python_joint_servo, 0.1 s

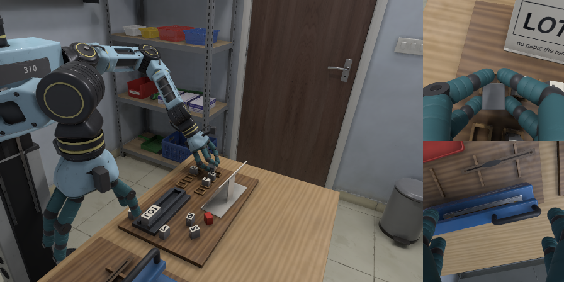R joints 92 23 -73 59 -98 107 137, 590 -171 281, 0 0 -100, 21 98 0, 112, tips 19 -66 131, 19 66 131, -19 66 131, -19 -66 131. L joints 54 86 -84 114 -145 41 -22, 491 417 59, 60 12 -79, 20 -98 1, 2, tips 19 11 129, 19 -7 127, -19 -18 131, -19 19 131. Torso joints 713. Base. Camera 915 -397 623, -42 78 -46, 87 49 5
right.servo_j([1.613, 0.400, -1.274, 1.027, -1.702, 1.860, 2.393])
right.gripper.move(0.112)
right.move_thumb(0.019, -0.066, 0.131)
right.move_index(0.019, 0.066, 0.131)
right.move_middle(-0.019, 0.066, 0.131)
right.move_ring(-0.019, -0.066, 0.131)
left.servo_j([0.944, 1.494, -1.466, 1.983, -2.522, 0.721, -0.385])
left.gripper.move(0.002)
left.move_thumb(0.019, 0.011, 0.129)
left.move_index(0.019, -0.007, 0.127)
left.move_middle(-0.019, -0.018, 0.131)
left.move_ring(-0.019, 0.019, 0.131)
torso.move(0.713)
base.move(0.000, 0.000, 0.000)

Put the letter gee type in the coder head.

right.servo_j([1.614, 0.398, -1.274, 1.022, -1.703, 1.860, 2.390])
left.servo_j([0.991, 1.394, -1.465, 2.000, -2.596, 1.104, 0.027])
left.gripper.move(0.001)
left.move_index(0.019, -0.006, 0.127)
left.move_middle(-0.019, -0.006, 0.126)
left.move_ring(-0.019, 0.007, 0.126)
